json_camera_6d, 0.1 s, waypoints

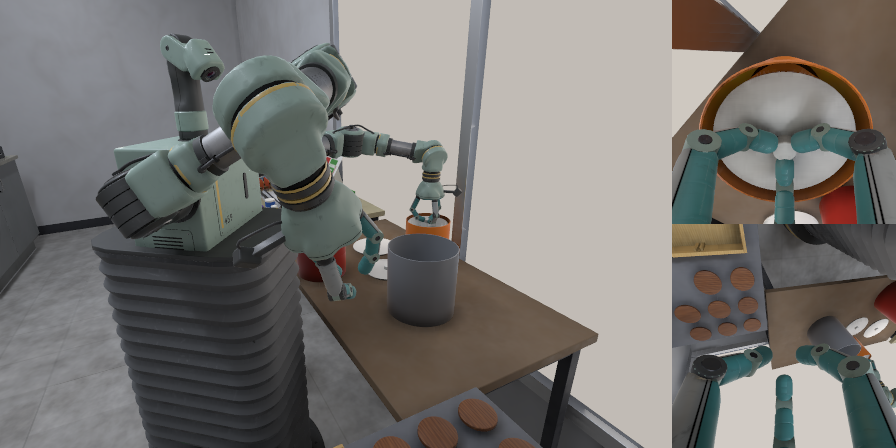R 16 65 471, 30 66 69, 5 -73 68, 28, tips 0 -22 146, 19 11 147, -19 11 147. L 324 -7 1285, 2 94 35, 19 34 -92, 16, tips 0 16 132, 13 -8 132, -15 -8 132. Base. Camera 589, -3 -94 -34
{"right": {"position": [0.016, 0.065, 0.471], "rotation": [-0.953, 0.170, 0.252, 0.049, -0.733, 0.679], "gripper": 0.028, "thumb": [0.000, -0.022, 0.146], "index": [0.019, 0.011, 0.147], "middle": [-0.019, 0.011, 0.147]}, "left": {"position": [0.324, -0.007, 1.285], "rotation": [0.981, -0.082, 0.175, 0.193, 0.336, -0.922], "gripper": 0.016, "thumb": [0.000, 0.016, 0.132], "index": [0.013, -0.008, 0.132], "middle": [-0.015, -0.008, 0.132]}, "base": [0.000, 0.000, 0.000]}

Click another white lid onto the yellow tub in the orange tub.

{"right": {"position": [0.015, 0.065, 0.471], "rotation": [-0.953, 0.168, 0.252, 0.049, -0.735, 0.676], "gripper": 0.029, "thumb": [0.000, -0.022, 0.146], "index": [0.019, 0.011, 0.147], "middle": [-0.019, 0.011, 0.147]}, "left": {"position": [0.325, -0.003, 1.285], "rotation": [0.981, -0.096, 0.169, 0.191, 0.340, -0.921], "gripper": 0.001, "thumb": [0.000, 0.001, 0.120], "index": [-0.008, 0.003, 0.114], "middle": [0.005, 0.005, 0.112]}, "base": [0.000, 0.000, 0.000]}
